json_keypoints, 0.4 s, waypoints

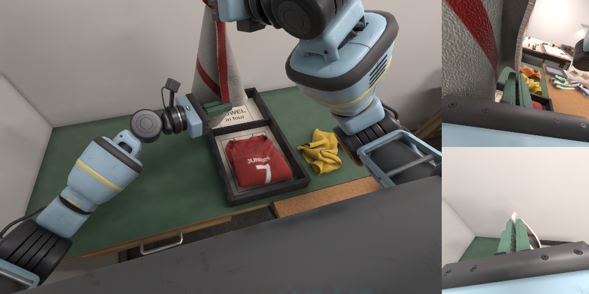R 555 -125 1275, 92 29 -25, 30 -95 0, 5. L 531 -141 1040, 20 -98 -8, -98 -20 0, 3. Base. Head -15 52. Camera 134 -19 1397, 59 -16 -79, -26 -97 0
{"right": {"points": [444.8, -159.7, 1305.8, 551.6, -112.7, 1275.3, 559.1, -136.4, 1275.2]}, "left": {"points": [506.6, -24.0, 1050.0, 519.5, -143.5, 1040.5, 541.9, -138.9, 1040.5]}, "base": [0.0, 0.0, 0.000], "head": [-0.262, 0.909]}

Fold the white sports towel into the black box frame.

{"right": {"points": [441.7, -159.8, 1307.6, 548.6, -113.0, 1276.9, 555.9, -136.1, 1276.7]}, "left": {"points": [504.1, -24.3, 1051.1, 518.2, -143.6, 1041.6, 538.7, -139.3, 1041.6]}}
